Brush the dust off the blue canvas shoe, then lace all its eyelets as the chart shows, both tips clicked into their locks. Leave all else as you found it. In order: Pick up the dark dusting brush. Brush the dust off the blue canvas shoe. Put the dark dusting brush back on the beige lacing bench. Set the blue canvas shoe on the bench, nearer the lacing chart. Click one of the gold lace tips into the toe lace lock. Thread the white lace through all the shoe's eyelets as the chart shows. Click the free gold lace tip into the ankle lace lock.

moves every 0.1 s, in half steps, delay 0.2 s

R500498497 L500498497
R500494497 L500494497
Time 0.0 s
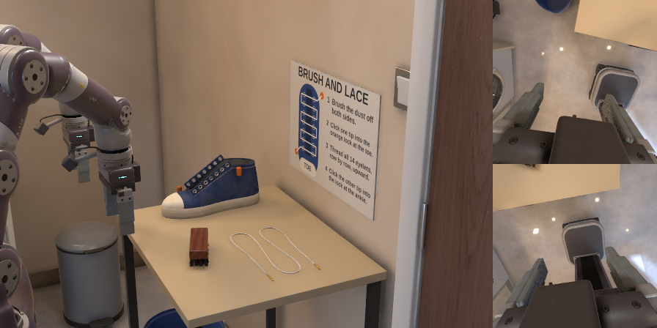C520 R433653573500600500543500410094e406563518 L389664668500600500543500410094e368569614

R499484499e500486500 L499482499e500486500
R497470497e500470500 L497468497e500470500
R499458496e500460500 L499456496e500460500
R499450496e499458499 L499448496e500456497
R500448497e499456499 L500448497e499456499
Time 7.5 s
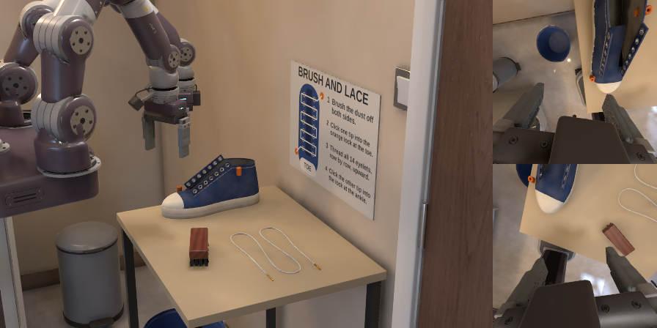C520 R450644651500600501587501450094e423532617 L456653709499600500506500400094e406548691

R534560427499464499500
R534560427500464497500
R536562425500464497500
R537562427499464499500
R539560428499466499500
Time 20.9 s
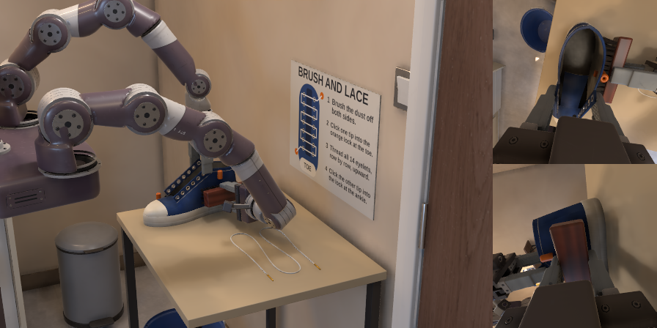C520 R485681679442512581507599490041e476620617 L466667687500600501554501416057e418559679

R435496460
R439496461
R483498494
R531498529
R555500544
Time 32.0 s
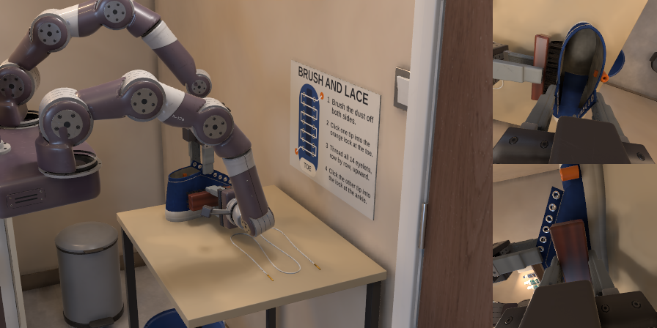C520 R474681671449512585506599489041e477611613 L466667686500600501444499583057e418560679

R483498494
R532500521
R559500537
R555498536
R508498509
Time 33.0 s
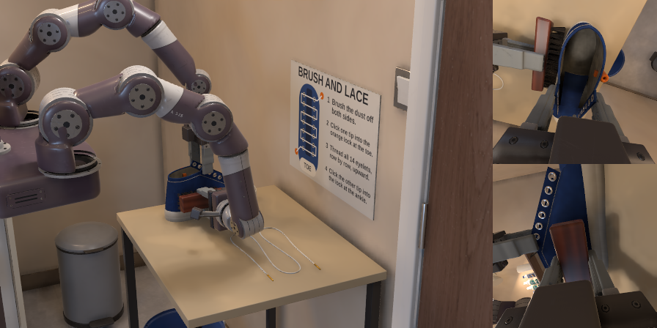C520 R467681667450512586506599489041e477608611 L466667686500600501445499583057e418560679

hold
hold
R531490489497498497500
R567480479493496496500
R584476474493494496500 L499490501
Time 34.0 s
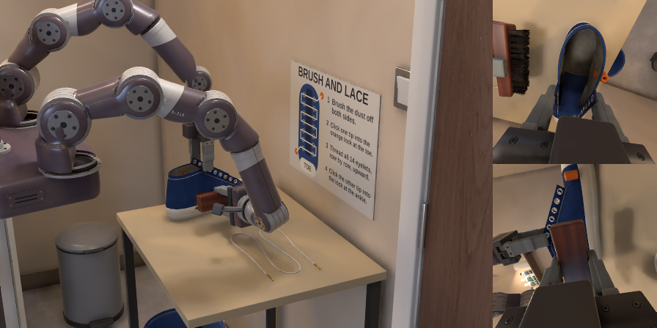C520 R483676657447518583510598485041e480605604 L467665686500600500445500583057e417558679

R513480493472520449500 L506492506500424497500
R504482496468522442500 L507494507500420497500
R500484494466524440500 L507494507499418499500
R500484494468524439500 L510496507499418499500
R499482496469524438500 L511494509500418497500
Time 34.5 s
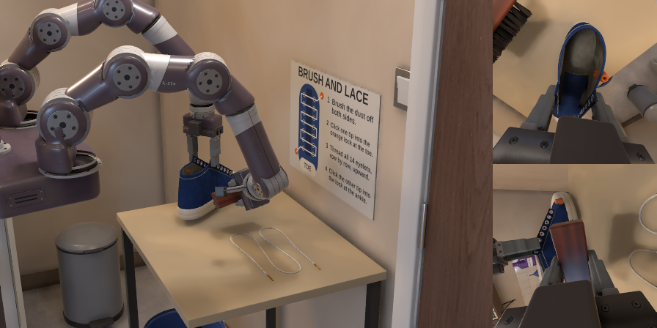C520 R492671654472551582539584462041e476580602 L469663688500600500409500541057e417558680

R497482494469526438500e402438526 L510496507500418500500e500500503
R497482494471526436500 L507496507500418500500
R497482494474526436500 L507496507501420499500
R497482494475526438500 L510496507500422497500
R497484491476524442500 L510496507500424497500
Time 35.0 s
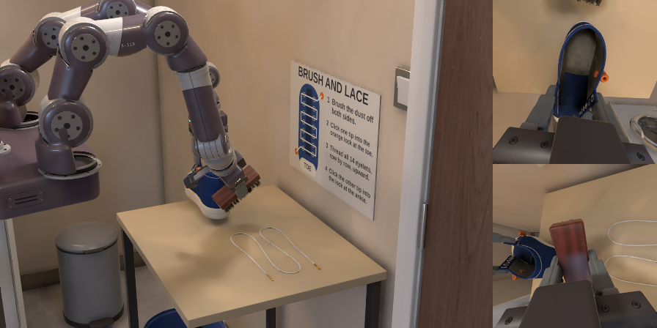C520 R492666653528572564562537431041e452560608 L471663690500600499407499464057e419561681

R489494477469518480500e462488524 L510498507500424500500e501504501
R476504462462512527500 L510498507501422501500
R471510456461508552500 L511500506501418501500
R465512453461506561500 L508498506500418500500
R464510452461506563500 L508496506500418500500
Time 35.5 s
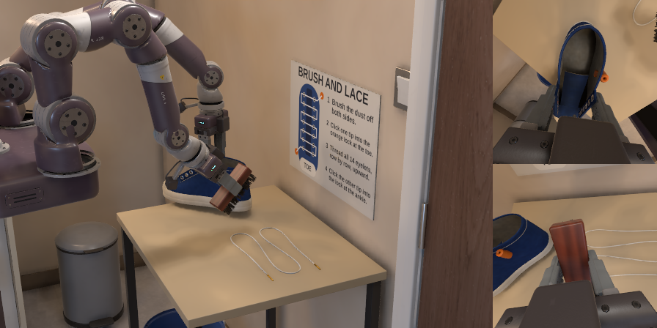C520 R489665647554576536555500416041e435557612 L475663692501600499457500410057e421563682

R466510452463508562500 L508496509500418500500
R469512452463506559500 L507500507501422501500
R471512453466502556500 L507500504500428503500
R478516463481478535500e551522517 L503502503499452501500e504510501
R485520473499452510500 L501504501500482500500
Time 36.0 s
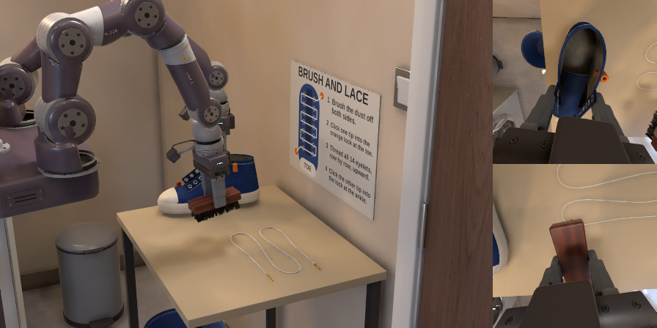C520 R478669634502600502550501413041e444553614 L478664694501600500533499406057e422565683

R485520479510436496500 L497504500
R485518482513432493500 L494504500
R486518483510432493500 L496504499
R487520482510432493500 L497506500499498501500
R485520482509432492500 L497504500
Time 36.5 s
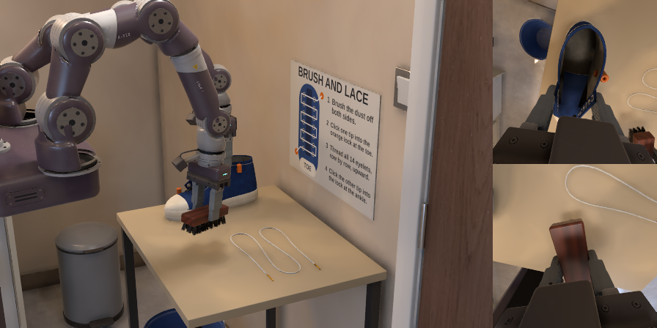C520 R473675626491599495582505443041e449556614 L479666694500600500552500415057e423567683

R485520482507434493500
R489522486504448493500
R490524490503468494500
R493526496501486499500
R496528499500496500500 L497500500
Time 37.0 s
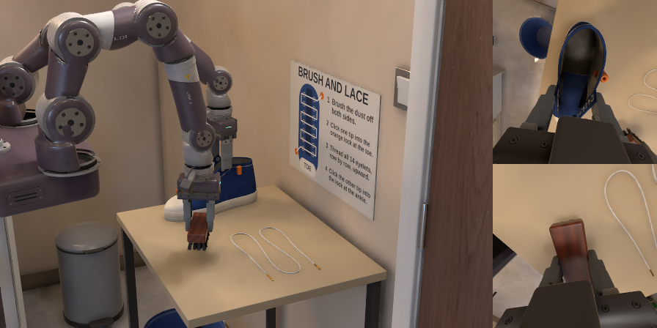C520 R470681622499600499600501498041e449558612 L479667694499600499553500415057e424568684

R497528500
R500526500
R497518500
R497506500501500499523 L497500500500500497523
hold
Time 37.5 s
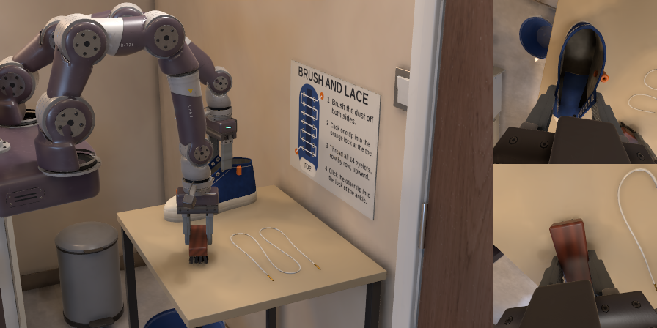C520 R470689621500600500600501505041e452565614 L478667694499600499553500415057e424569684

R497500500500500500500
hold
hold
hold
R497472500 L497472500
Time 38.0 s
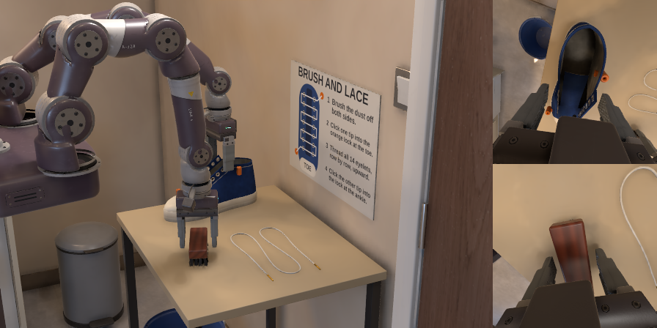C520 R470690621500600500600500505064e453565614 L478667694500600499553500415080e423568684

R500450500500500500460 L496446499500502500460
R509450494500496500460 L487444496500512500460
R521464487500492500460 L477460491500524500460
R537482480500490500486 L466478486500542500480
R548496475500486500500 L455490480500556500500
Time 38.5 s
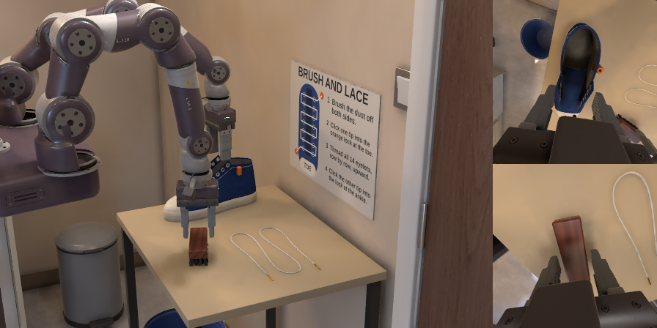C520 R470683621500600500600500506034e450559612 L477659694500600499550499413044e421563683

R551502472500484500500 L451494478500562500500
R551502472499484499500 L449496480500562500500
R551502472499484499500 L449498485499560499500
R554502472499484499500 L451502493494558494500
R553502471500484500500 L452510502480550483500
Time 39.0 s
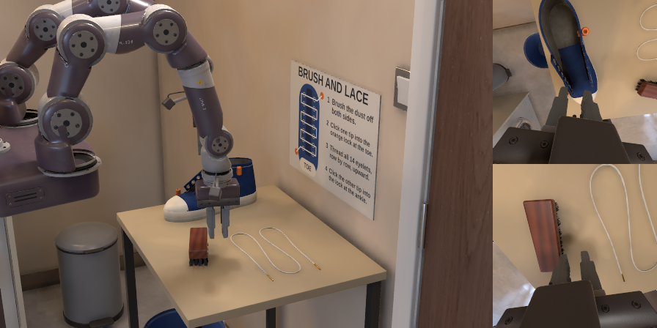C520 R483681614500600500598500519020e455560606 L467656689501600499503499400024e414554680

R551502472500484500500 L453514512466542474500
R553502474499484499500 L453516521462536467500
R553502474499484499500 L455518525462534462500
R551500472500484497500 L456518527465532459500
R547500473500486497500 L457518525468532456500
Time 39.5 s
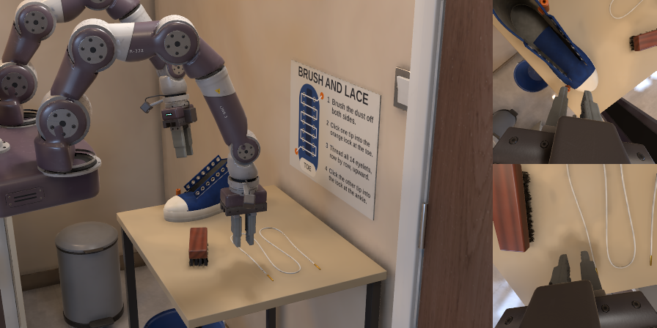C520 R498682606499600500594501534020e463565601 L454659689515596476458485411024e404549689

R528500483499490499500 L457518525469530452500
L459516524473526453500
R500498500 L473510515483516469500
hold
hold
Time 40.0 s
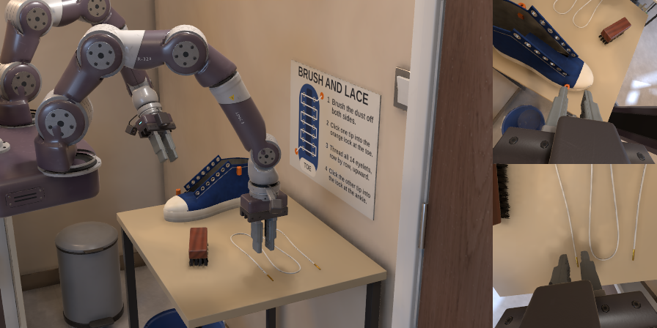C520 R508683601499600500590501544020e467569598 L443664696539572443429485432024e395562707

hold
hold
R491514514500504500496 L497498500
R484528527501506499500
R481534530501506499500
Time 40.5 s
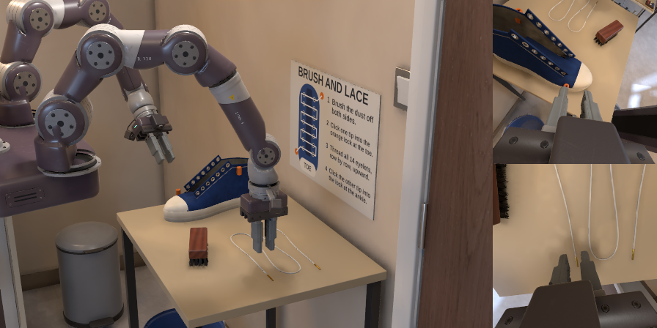C520 R508683601500600500590500543020e467569598 L442665696541568440426487434024e395564709

R481534527500504500500
R487530518500504500500
R493526510
R497514503
hold
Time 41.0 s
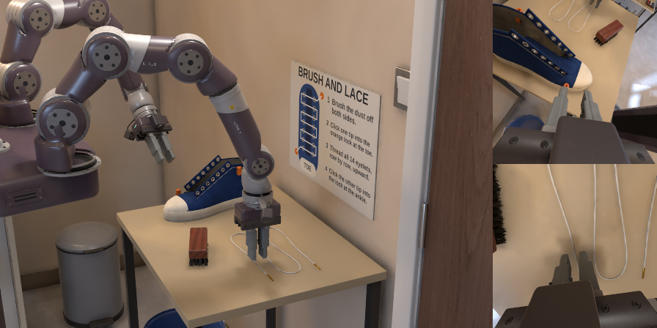C520 R504692608500600500592500539016e468575602 L442665696541569440426487434024e395564709

R497498500
hold
hold
R499502499
R499504499
R499504499
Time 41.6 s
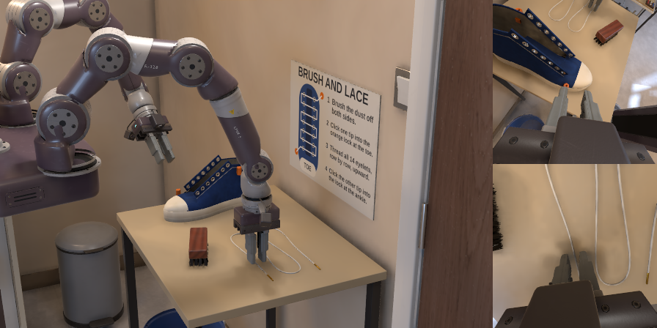C520 R504694608500600500592500539016e469576603 L442665696541568440426487434024e395564709

R497504500
R497506500
R497506500
R500506500
R500504500
